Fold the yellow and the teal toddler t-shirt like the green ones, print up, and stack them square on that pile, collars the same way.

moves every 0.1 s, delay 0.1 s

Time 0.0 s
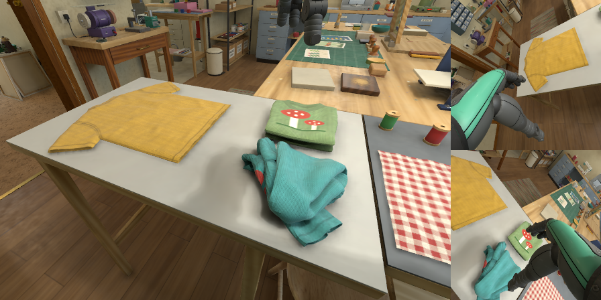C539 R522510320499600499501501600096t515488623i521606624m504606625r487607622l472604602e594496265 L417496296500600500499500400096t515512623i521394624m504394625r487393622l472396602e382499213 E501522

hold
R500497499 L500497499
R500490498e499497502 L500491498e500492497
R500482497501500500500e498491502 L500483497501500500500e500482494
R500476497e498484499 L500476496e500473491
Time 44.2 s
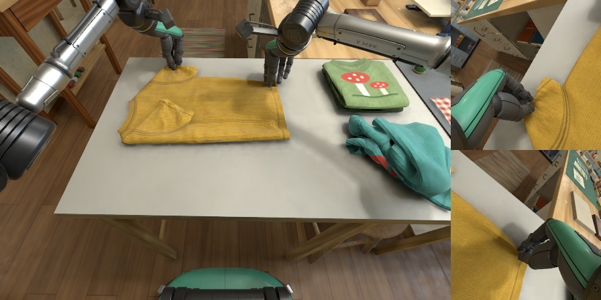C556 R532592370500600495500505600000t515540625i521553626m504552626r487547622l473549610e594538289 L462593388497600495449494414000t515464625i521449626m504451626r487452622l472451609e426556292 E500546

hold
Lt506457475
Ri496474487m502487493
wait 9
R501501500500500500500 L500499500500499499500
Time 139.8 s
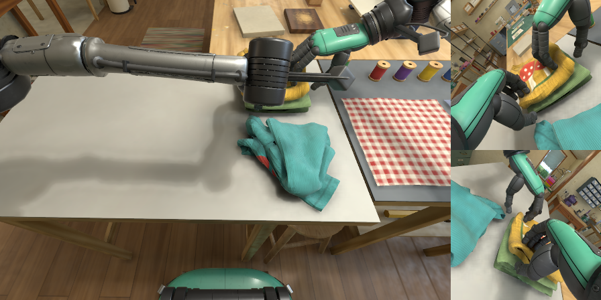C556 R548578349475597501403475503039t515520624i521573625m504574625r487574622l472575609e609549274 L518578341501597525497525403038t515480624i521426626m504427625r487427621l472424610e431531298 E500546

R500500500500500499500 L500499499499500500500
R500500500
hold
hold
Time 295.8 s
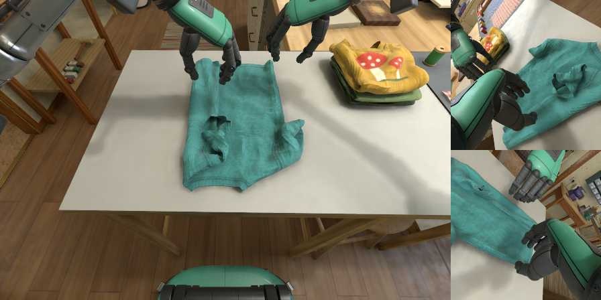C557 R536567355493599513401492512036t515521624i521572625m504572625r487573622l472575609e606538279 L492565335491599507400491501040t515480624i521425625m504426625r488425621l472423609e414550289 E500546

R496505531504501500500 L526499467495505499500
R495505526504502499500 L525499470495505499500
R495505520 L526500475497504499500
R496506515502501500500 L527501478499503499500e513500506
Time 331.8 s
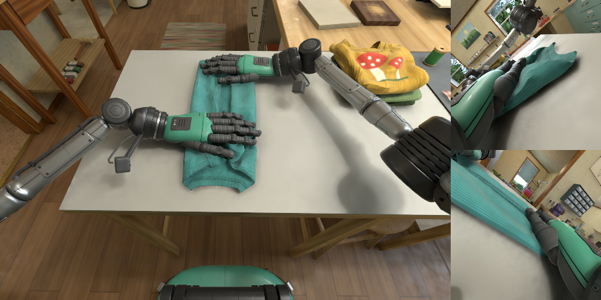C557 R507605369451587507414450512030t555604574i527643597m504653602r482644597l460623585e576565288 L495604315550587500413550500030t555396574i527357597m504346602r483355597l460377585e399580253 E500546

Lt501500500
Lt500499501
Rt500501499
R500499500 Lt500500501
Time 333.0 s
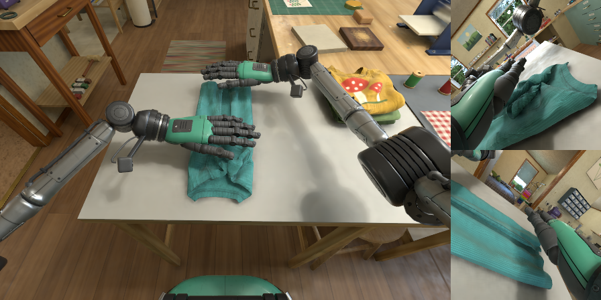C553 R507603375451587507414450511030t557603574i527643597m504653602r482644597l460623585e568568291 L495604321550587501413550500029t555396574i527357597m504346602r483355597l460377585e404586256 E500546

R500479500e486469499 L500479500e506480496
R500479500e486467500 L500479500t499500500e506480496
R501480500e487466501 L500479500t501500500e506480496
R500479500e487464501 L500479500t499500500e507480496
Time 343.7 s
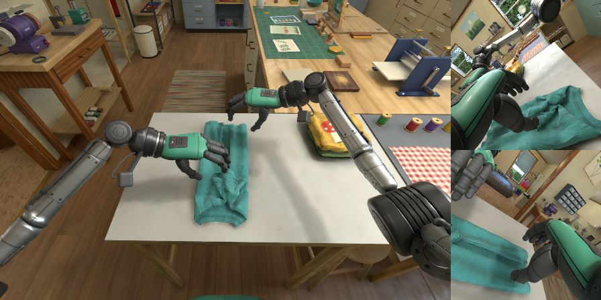C548 R515605369460591511411459519065t515502625i521580626m504585626r488584622l473581609e576581283 L489608326541591504410542489055t515487625i521420626m504416625r487416622l473411609e405589255 E500546

R512499471498504496500i500496500m500494500r500495500l500496500 L492498492500494505500t500498500i500505500m500505500r500505500l500509499
R512499472498504495500t500502501m500499500r500496500 L493498492500494505500t500498500m500504500r500504500l500503500
R511499473498505495500t501515502i500493499m500499499 L493499492499494505500t500497499i500504499l500503500
R510500473498505495500t500503500i500499500m500498499 L494499492499494505500t501486497i500509498m500504499
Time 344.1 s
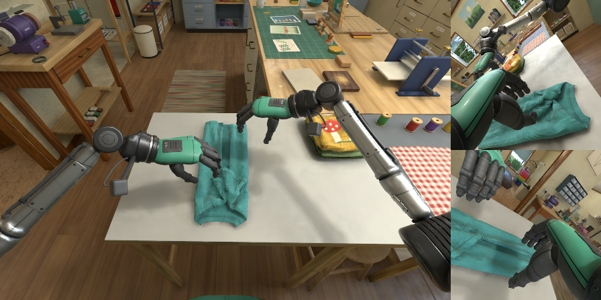C548 R520605357467594511410465527067t515492624i521573626m504575626r488575622l473575609e587585273 L485607323534594507408535481039t515480625i521427626m504426625r487426622l473424609e399587251 E500546

R510500472497505496500t500505499 L495500492499494505500t500498500i500502500m500501500
R508500470497505496500t500505498 L496500491498493505500t500503501i500498501
R504501468498505496500t500509499 L496501491498493504500i500495501
R500502465498505496500t500512500 L496501490498493504500
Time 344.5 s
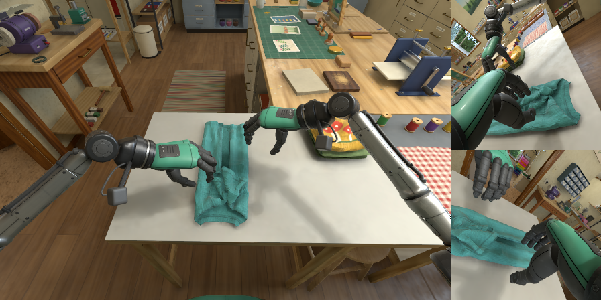C549 R524605346474596510410472534056t515501625i521572626m504573625r488573622l472575609e596586263 L483607319526596508408528472031t515475624i521431625m504428625r487427622l473425609e396584248 E500546

R497503463498505496500t500513500 L496502489498493504500t500501500
R494504463498505496500t500507500i500499499 L497503489498493504500
R491505463497505496500t501520497i500490498m500494499 L497504489498493504500
R489506464497505496500t500503500i500501500m500499500 L498504490498493504500
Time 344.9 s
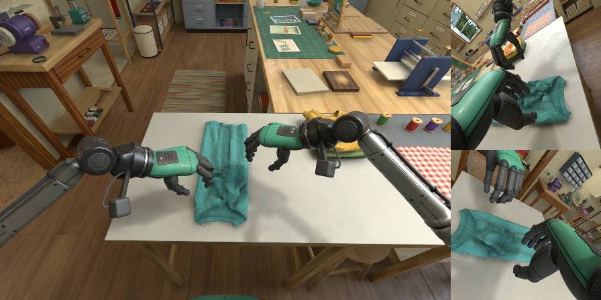C548 R524606331481598510412478542042t515515624i521572625m504573625r488573622l472575609e602586253 L481608315520598508410522462036t515479624i521428625m504428625r487427622l473425609e393583245 E500546

R488507466498505496500t500503500i500501500 L499505490498493504500
R487508470498505497500t499497501i500506501m500503501 L500506491498493504500
R487509474498505497500 L500507492498493504500
R488510480498505496500 L501508494498493504500
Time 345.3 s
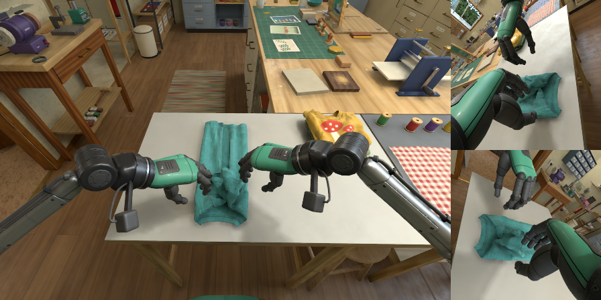C548 R519609317487599508414484549035t515521624i521571625m504572625r488573622l472575609e604587246 L480611311514599507414515452036t515479624i521428625m504428625r487427622l473425609e393583242 E500546

R489512485498504496500 L501509495499494504500
R491517491498503497500 L502514497499495503500
R493521495498503499500 L503518498499496501500
R495520497499502499500 L503518499
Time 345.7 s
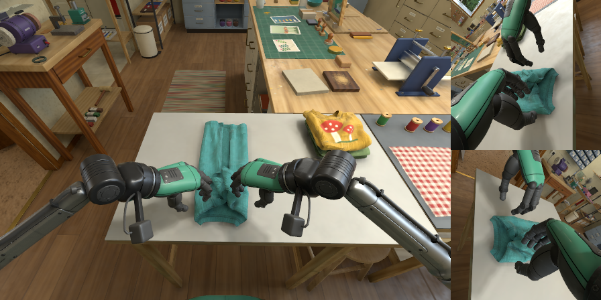C548 R515615310492599506417490554036t515521624i521572625m504572625r488573622l473575609e602590243 L480615309508600506417510445036t515479624i521428625m504428625r487427622l473425609e394585240 E500546

R496516498500502499500 L502515500500499501500
R498509498 L501508500500499501500
L501502500
hold
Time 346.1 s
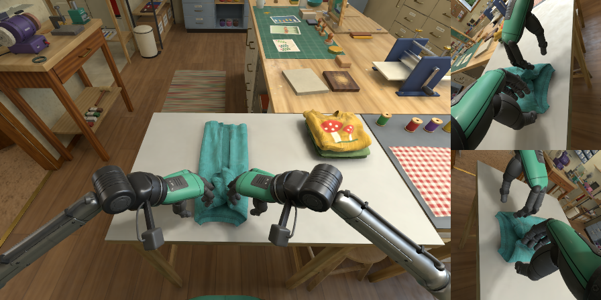C548 R513621309493600505418491557036t515521624i521572625m504572625r488573622l473575609e600592241 L481621309507600505419509442036t515479624i521428625m504428625r487427622l473425609e396587238 E500546

L500500500
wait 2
R500500501
hold
R500500501
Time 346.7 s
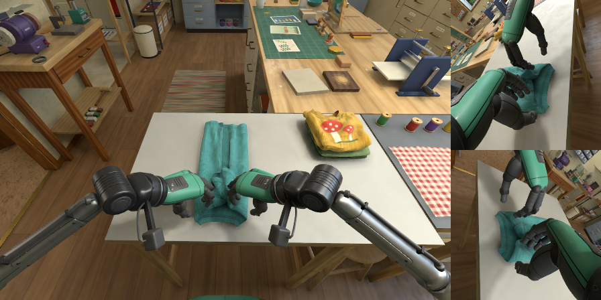C548 R514621309493600506418491557036t515521624i521572625m504572625r488573622l473575609e600592241 L481621309507600506419509442036t515479624i521428625m504428625r487427622l473425609e396587238 E500546

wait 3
R500501500 L500501500
R500503500 L500503501
R500506500 L499506501
R500508501 L499508501
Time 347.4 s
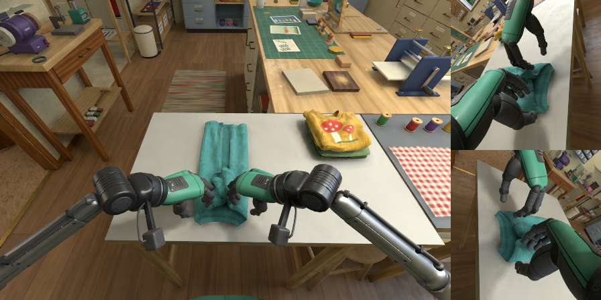C548 R514622309493600506418491557036t515521624i521572625m504572625r488573622l473575609e600592241 L481622309507600506419509442036t515479624i521428625m504428625r487427622l473425609e396587238 E500546

R501510501 L498510500
R501510500 L498510501
R501510500 L498510501
R500509500 L499509501
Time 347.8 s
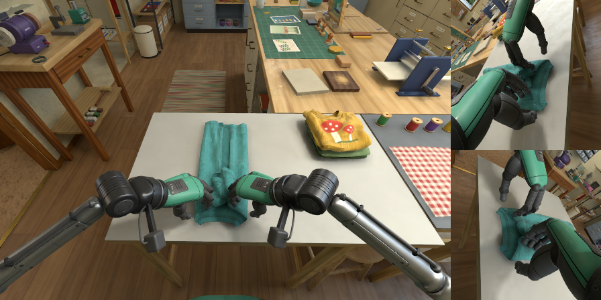C548 R514626310493600506418491557036t515521624i521572625m504572625r488573622l472575609e600592240 L480625309507600506419509442036t515479624i521428625m504428625r487427622l473425609e396587237 E500546

R500507501 L499507500
R500505501 L499505501
hold
hold
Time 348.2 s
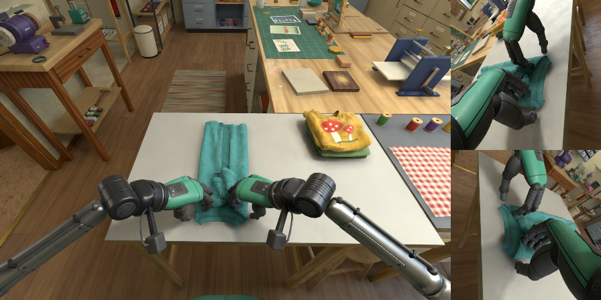C548 R514629310493600506418491557036t515521624i521572625m504572625r488573622l473575609e600592240 L480629310507600505419509442036t515479624i521428625m504428625r487427622l473425609e396587237 E500546

hold
R500501500 L500501500
R500502500 L500502500
hold
hold
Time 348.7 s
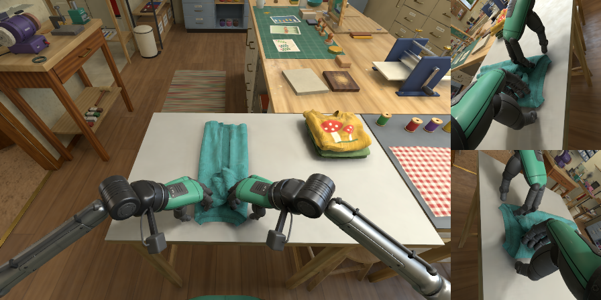C548 R514629310493600506418491557036t515521624i521572625m504572625r488573622l473575609e600592239 L480629310507600505419509442036t515479624i521428625m504428625r487427622l473425609e396587237 E500546

hold
L501501500
Rt501501501 L501502500
L500502500
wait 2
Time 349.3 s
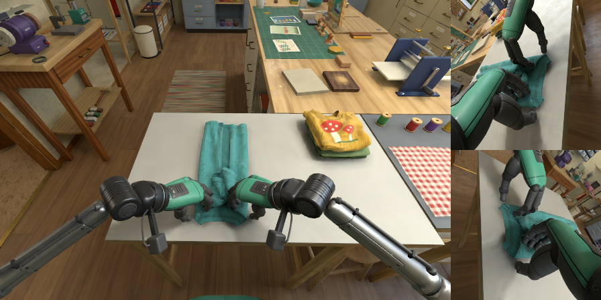C548 R514629310493600506418491557036t515521625i521572625m504572625r488573622l473575609e599592240 L480630310507600506419509442036t515479624i521428625m504428625r487427622l473425609e396587237 E500546

Rt501500500
Rt501505500i500497500m500497500r500497500l500497500 Lt500497500i500503500m500503500r500503500l500502500
R499502500t500507500i500495500m500495500r500495500l500495500 L501501501t500495500i500505500m500505500r500505500l500504500
R498502501m500495500r500495500l500495500 Lr500505500l500505500
R497502502t500507499i500495500m500495500r500495500l500495500 L502501502t500495500i500505500m500505500r500506500l500505500
Rt500507499i500495500m500495500r500495500l500495500 L502501502t500496500i500505500m500505500r500506500l500505500
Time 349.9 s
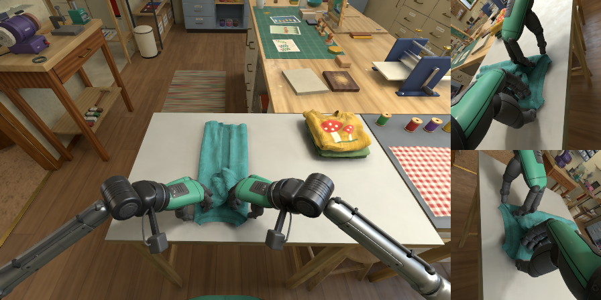C548 R513629310493600506418491557027t515526625i521568625m504568625r488568622l472570609e599593240 L480630310507600505419509442028t515475624i521432625m504432625r487432622l473430609e396587237 E500546

R498501501i500495500m500495500r500495500l500495500 L502501502t500496500i500505500m500505500r500506500l500505500
R498501501t500504500i500495500m500495500r500494500l500495500 L502501501t500496500i500505500m500505500r500506500l500505500
R498501502t500504500i500495500m500494500r500494500l500495500 L502500501t500495500i500506500m500505500r500506500l500505500
R498500502i500495500m500494500r500494500l500495500 L502500501t500495500i500506500m500505500r500506500l500505500
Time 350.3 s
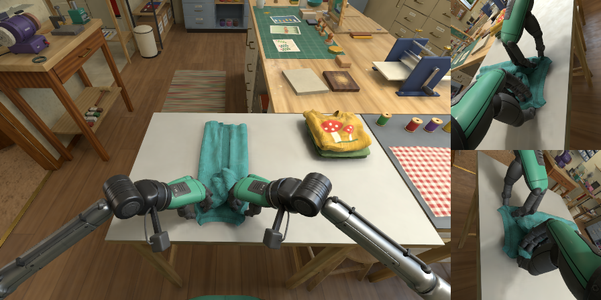C548 R513629311493600506418491557015t515532624i521562626m504563626r488562622l472564609e598593240 L481630310507600506419509442018t515471624i521437626m504438625r487439622l472436609e397588237 E500546

R498500501t500504500i500494500m500494500r500494500l500495500 L502500501t500495500i500506500m500505500r500506500l500505500
R498501501t500504500i500494500m500494500r500494500l500495500 L502500501t500495500i500507500m500505500r500506500l500505500
Rt500504500i500494500m500494499r500494500l500495500 L502500502t500495500i500507500m500506500r500506499l500505500
R499501501t500505500i500493499m500493499r500494500l500495500 Lt500495500i500508499m500506500r500506499l500505500
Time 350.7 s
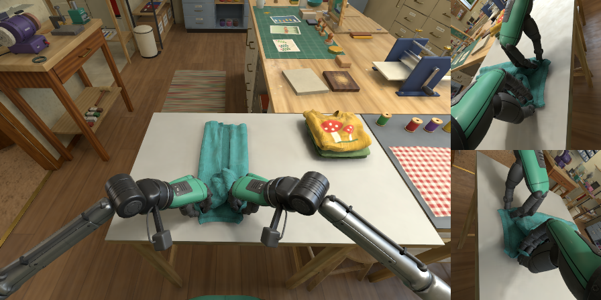C548 R512629311493600506418491557006t515536625i521556626m504557626r488554622l472558609e597594241 L482630311507600505419509442007t515465625i521444626m504443626r487446622l472442609e398589238 E500546

R499501502t500506500i500493499m500493499r500494500l501495500 L502500502t500494500i500508498m500506500r500506499l500506500
R498501502t500507499i500493498r500495499l501495500 Lt500494500i500507498m500506500l500506500
Rt501509499i500493498m500493499l501495500 Lt500492499m500507499l501505500
Rt502514496i499493498m501496498 Lt501487496i499507498m500504498
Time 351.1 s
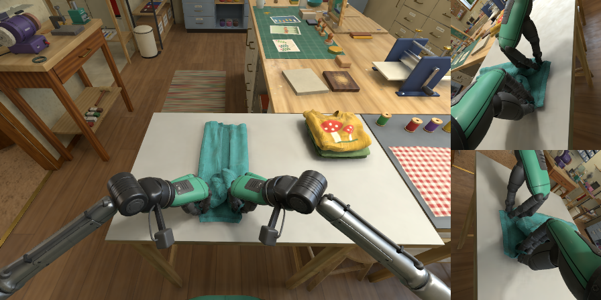C548 R511629312493600506418491557001t514536626i521552626m504552626r488548622l473552609e597594242 L483629312507600505419509442000t515464626i522449626m504449627r487452621l472449610e399589239 E500546

Rt504530488i498485494m501492496l500498500 Lt503470487i497516493m501509495
Rt506544476i497476489m501487493 Lt506456476i496524488m502513492
Rt507547472i497474486m501486492 Lt506454473i495526486m502514492
Rm502486492 L501501500t506456474i493524488
